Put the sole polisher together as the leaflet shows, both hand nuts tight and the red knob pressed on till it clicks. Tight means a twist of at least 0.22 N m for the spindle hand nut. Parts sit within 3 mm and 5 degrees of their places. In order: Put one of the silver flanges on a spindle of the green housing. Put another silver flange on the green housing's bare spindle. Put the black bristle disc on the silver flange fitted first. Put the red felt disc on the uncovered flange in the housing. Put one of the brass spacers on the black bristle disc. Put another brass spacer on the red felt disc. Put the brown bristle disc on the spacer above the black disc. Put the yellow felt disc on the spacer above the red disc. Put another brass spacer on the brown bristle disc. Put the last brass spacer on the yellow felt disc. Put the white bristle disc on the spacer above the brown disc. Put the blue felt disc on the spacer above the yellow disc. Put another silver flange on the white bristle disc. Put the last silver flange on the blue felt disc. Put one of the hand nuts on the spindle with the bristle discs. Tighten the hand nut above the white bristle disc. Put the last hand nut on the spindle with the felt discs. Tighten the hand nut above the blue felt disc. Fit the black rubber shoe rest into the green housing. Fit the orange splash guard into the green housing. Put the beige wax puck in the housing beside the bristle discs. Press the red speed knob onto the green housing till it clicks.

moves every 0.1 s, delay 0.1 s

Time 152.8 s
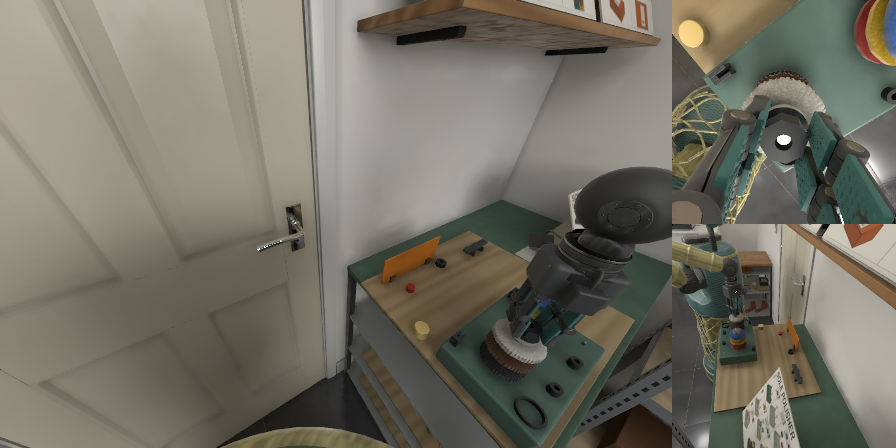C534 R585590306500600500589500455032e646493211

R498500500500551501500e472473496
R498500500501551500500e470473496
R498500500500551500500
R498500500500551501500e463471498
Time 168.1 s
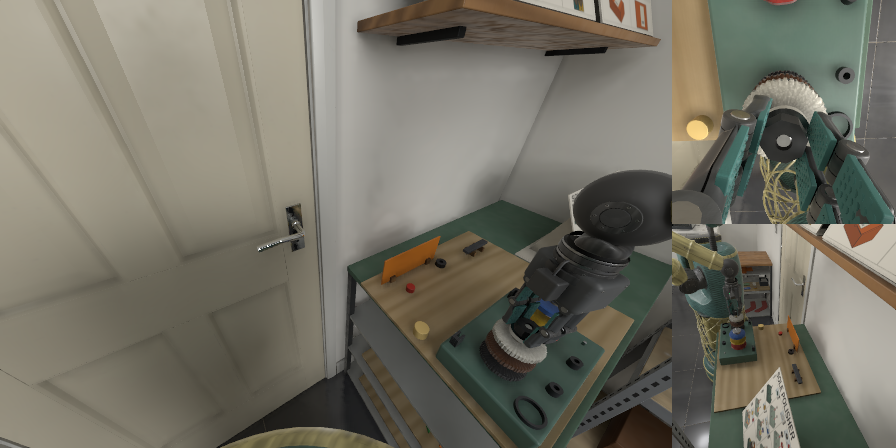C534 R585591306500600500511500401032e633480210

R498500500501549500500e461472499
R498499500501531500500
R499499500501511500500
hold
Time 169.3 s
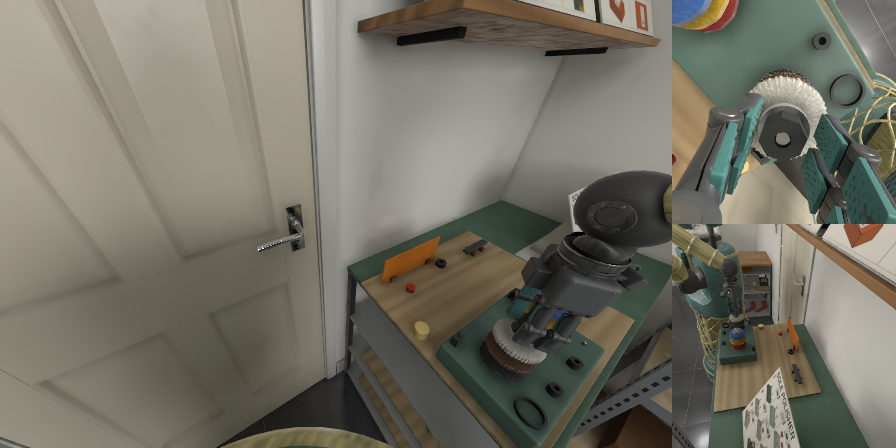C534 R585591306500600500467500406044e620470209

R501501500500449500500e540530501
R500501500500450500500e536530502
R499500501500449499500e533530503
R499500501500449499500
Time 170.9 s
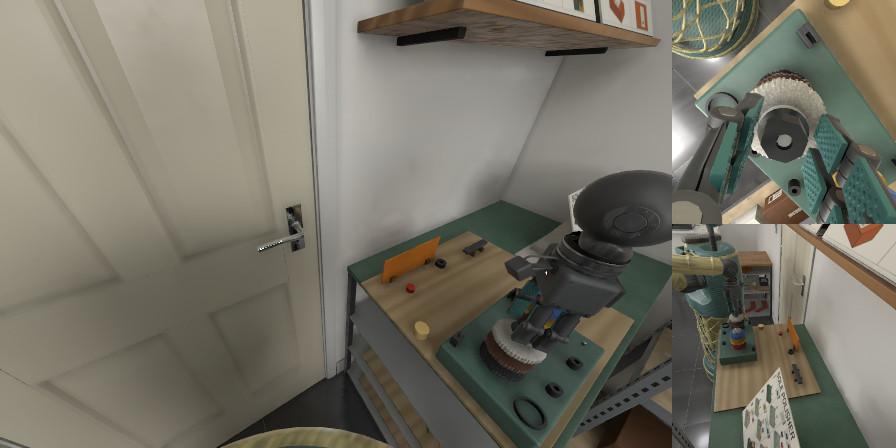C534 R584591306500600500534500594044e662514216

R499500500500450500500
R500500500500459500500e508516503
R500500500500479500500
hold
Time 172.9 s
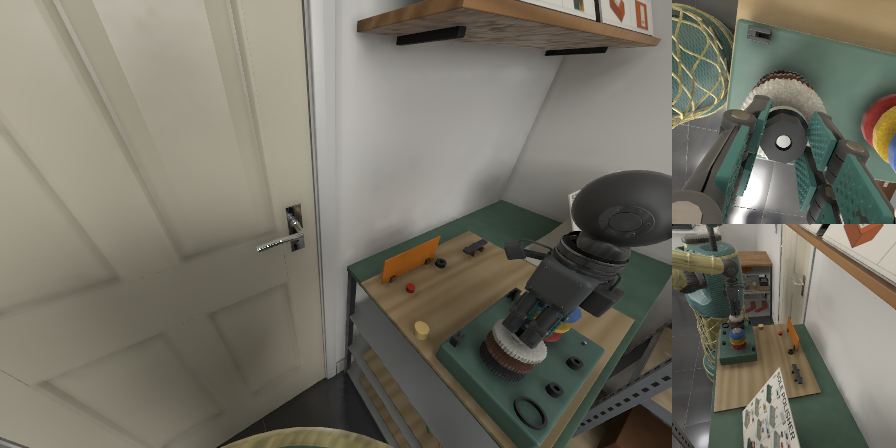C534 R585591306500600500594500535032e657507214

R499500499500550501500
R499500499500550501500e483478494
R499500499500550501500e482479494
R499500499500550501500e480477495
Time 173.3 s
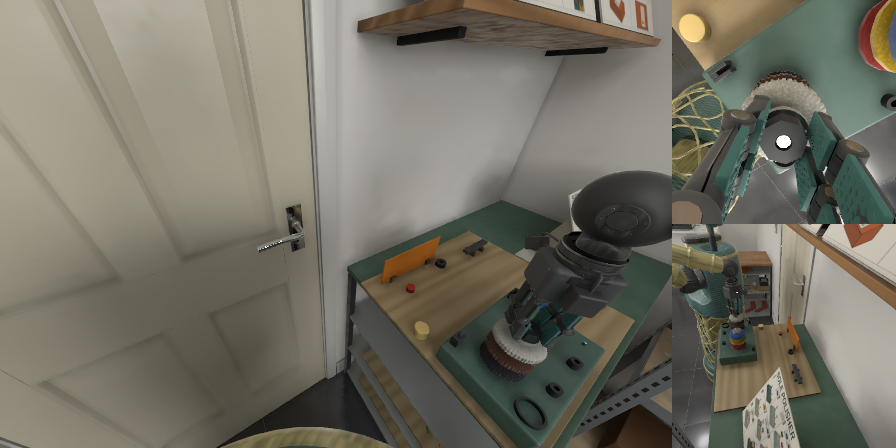C534 R585591306501600500592499460032e650497212

R498500499501550501500e478476495
R498500499501549501500
R498500499501550501500e472474495
R498500499501548501500
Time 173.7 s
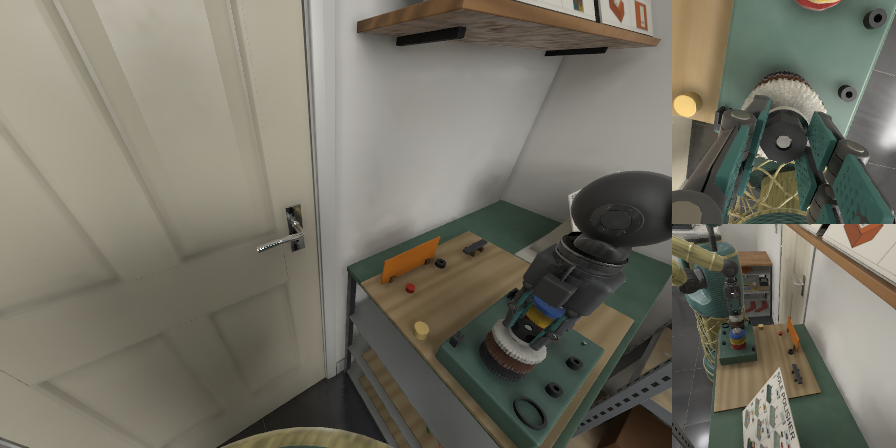C534 R585591306501600499539499408032e639486211

R498500500501532501500e480484497
hold
R498500500501504500500
hold
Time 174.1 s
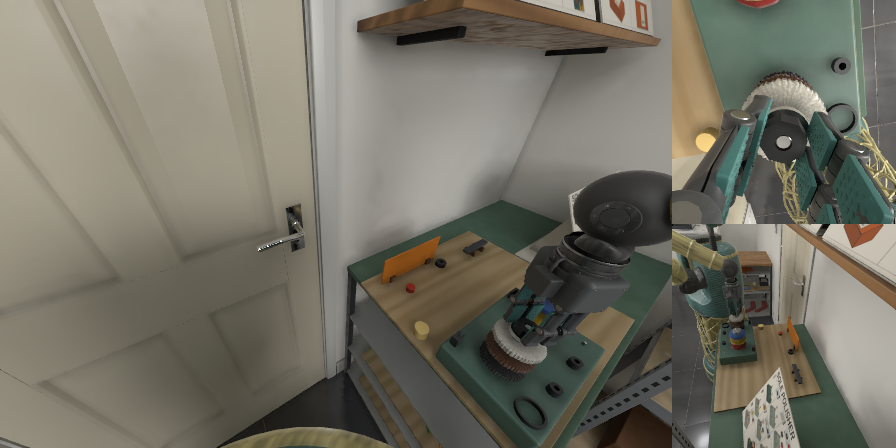C534 R585591306500600499504499400032e631479210

hold
R498500500500522501500e484488499
R498500500501540501500e470478499
R498500501501530500500
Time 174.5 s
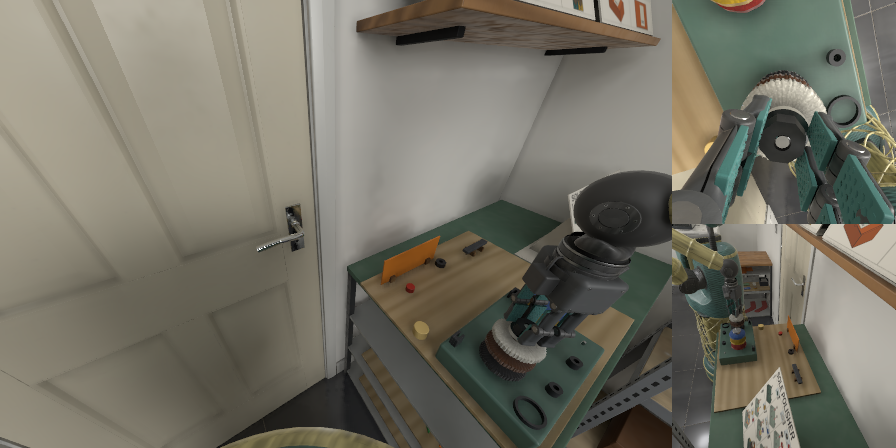C534 R585591306499600500482500402032e628477210

R499499500500511500500
hold
hold
R499499500500501500517
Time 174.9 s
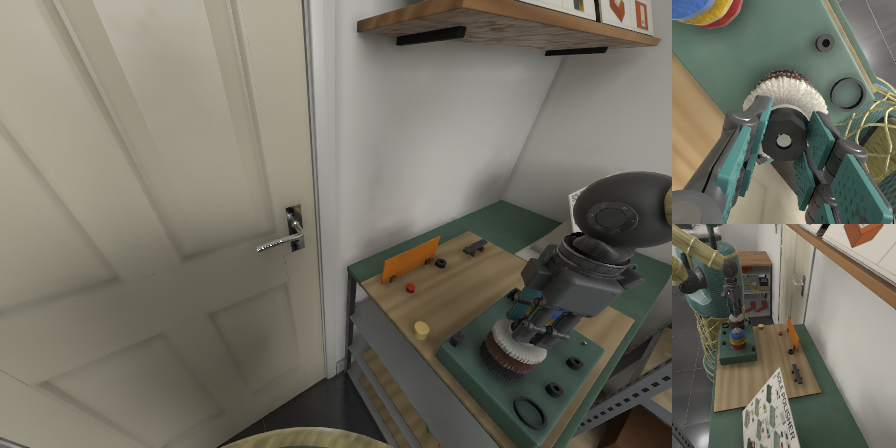C534 R585591306500600500465500406030e622472209

hold
hold
hold
R500494501
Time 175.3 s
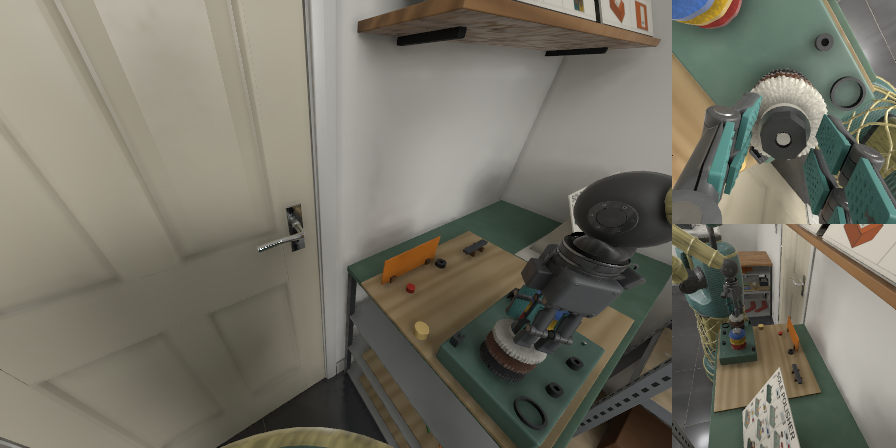C534 R585591306500600500465500406047e622472209

R500484503e500500493
R500477514500495499503e502502501
R502477531500488499500e505505518
R502485544500479500500e511510533
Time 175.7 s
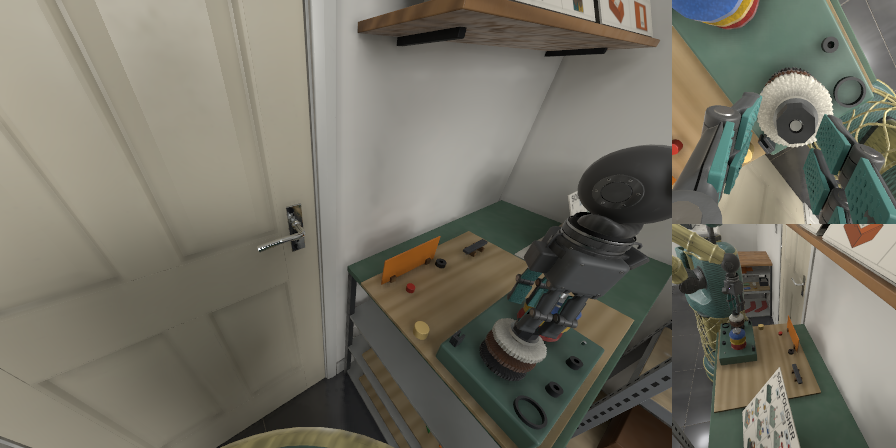C534 R585583311500600500470500405050e622472209

R503493547500470500500e518517540
R503499546500464500500e520522543
R503503544500463500500e519525542
R502507544500463500500e517526541
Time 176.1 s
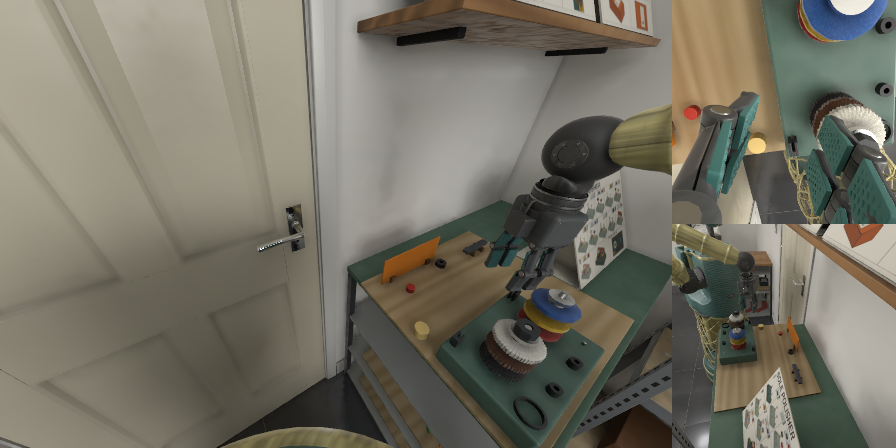C534 R586581331500600500516500401050e629479225

R502509544501463500500e515526541
R503511543501463500500e513527540
R503513541501463499500e511528539
R502516541501463499500e509529539
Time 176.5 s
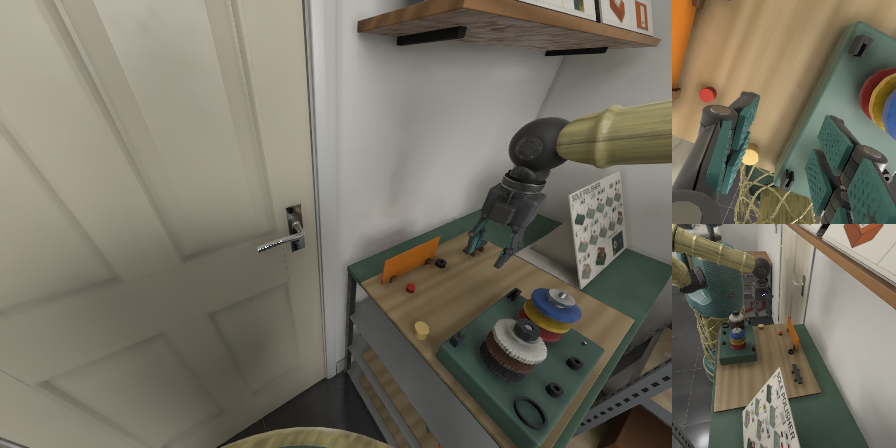C534 R587584350500600499567500426050e635491243

R502518540501463500500e507529538
R502521539501463500500e506531536
R502523538501463500500e504532535
R502525536501462499500e503533534
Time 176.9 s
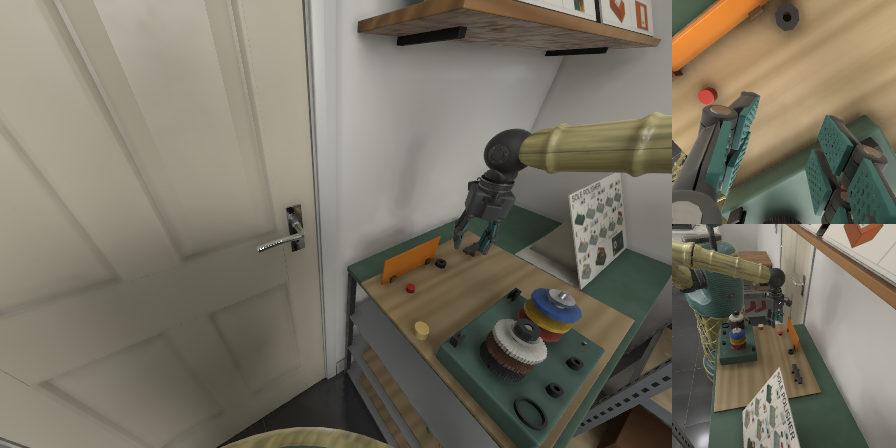C534 R588593367500600500597500474050e639504260

R502527534501463499500e502533532
R501531532501463500500e502534531
R502534529501463500500e501534528
R502537525501463499500e501534525
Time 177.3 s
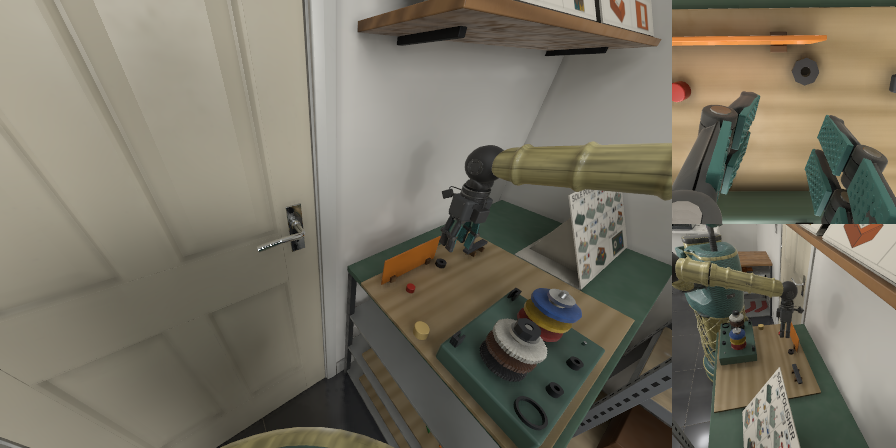C534 R589605382500600499595501530050e639519275

R501540521501464499500e501534523
R500538517501471500500e501529518
R500533511501483500500e501522512
R500522505501493500500e501513506
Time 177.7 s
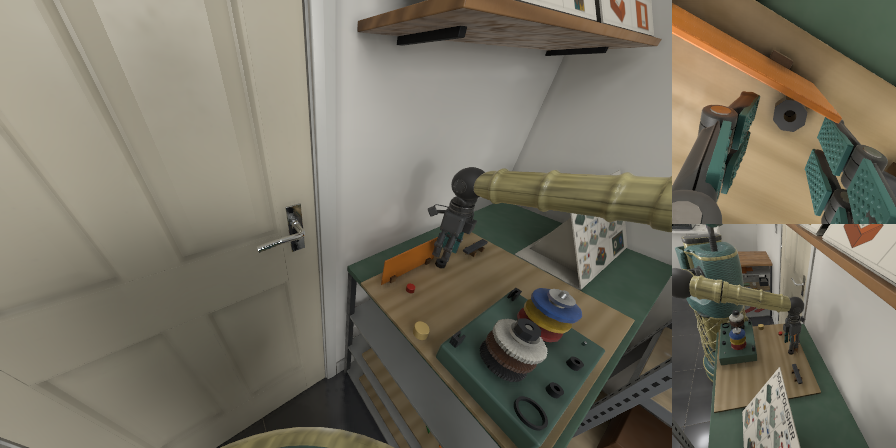C534 R590622390500600499571501570050e640533285

Re501505502
R500501500
hold
hold
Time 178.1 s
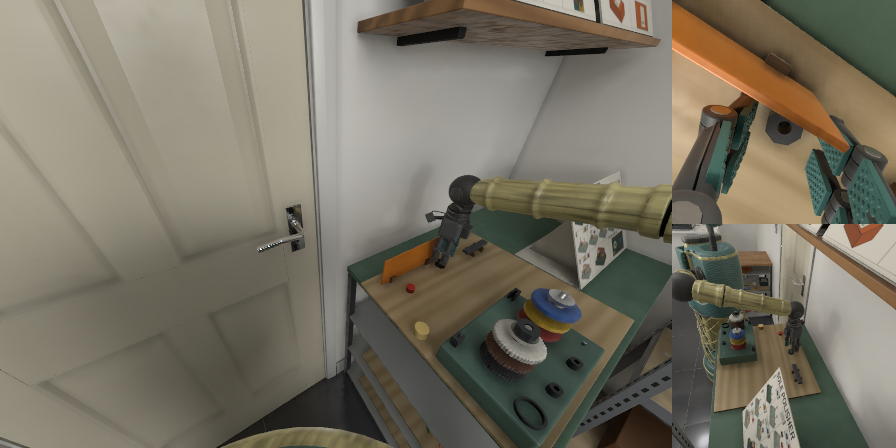C534 R590626391500600500569500573050e640537286

R501504499500497499500
R501509499500494499500
R501515500500495500500
R501517500500497500500
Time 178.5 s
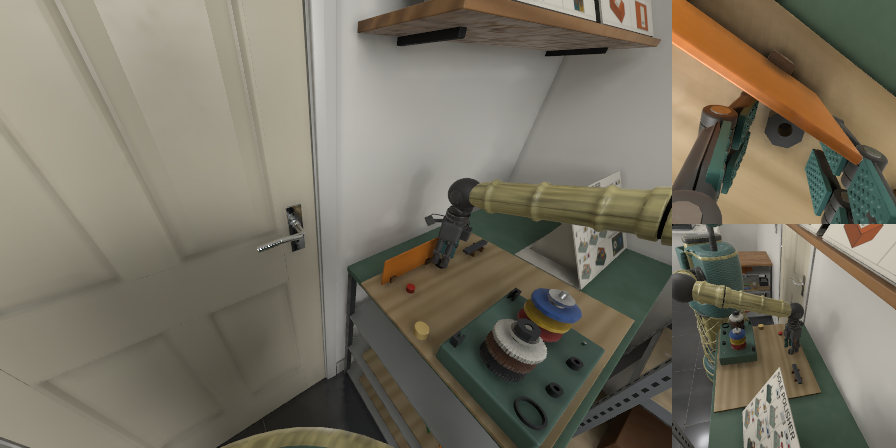C534 R590628391500600500564500576050e640538287

R500511500
R499504500
hold
hold
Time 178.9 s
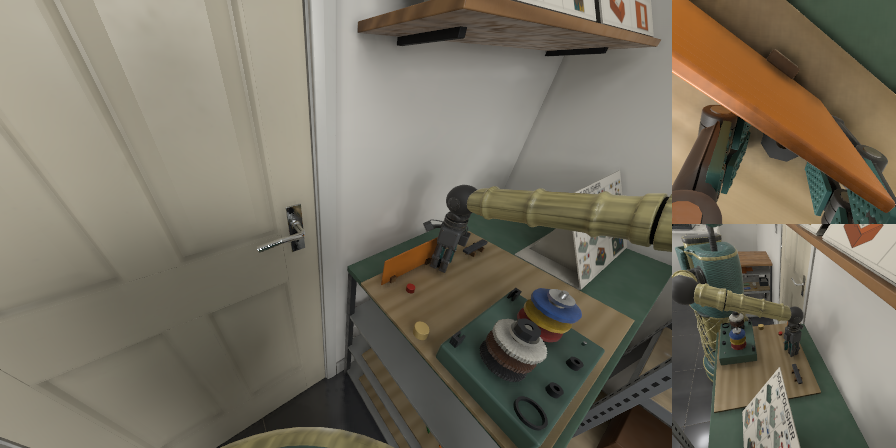C534 R590633391500600500563500578050e640540288

R500500500500500500460
R500500499500500500460
R500500499500500500460
R500500500500500500490
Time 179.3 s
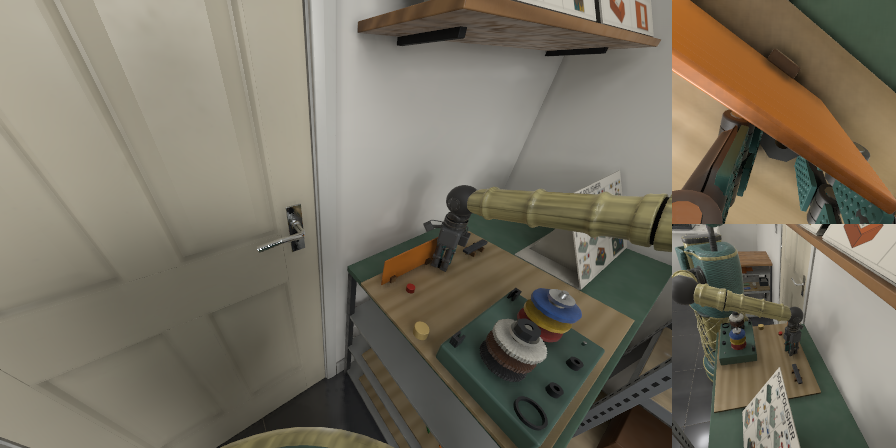C534 R590633391500600500563500578032e640540288

R500500500500500500490
R500500500500500500490
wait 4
R501489497e503498495
R502476492500497500500e506492489
R506467484500486500500e511487481
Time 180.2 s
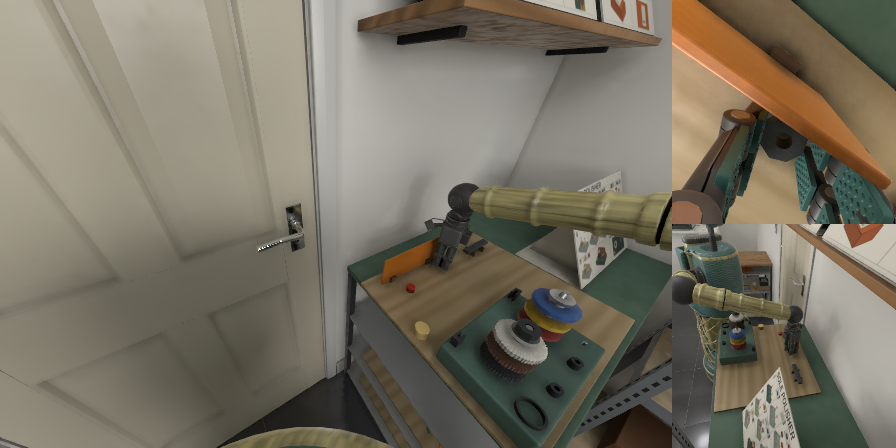C534 R591629390500600500563500578032e641539286

R508465476500474500500e516487474
R510469474499467500500e518492473
R510472475499463500500e517496475
R510475476499461500500e516498476
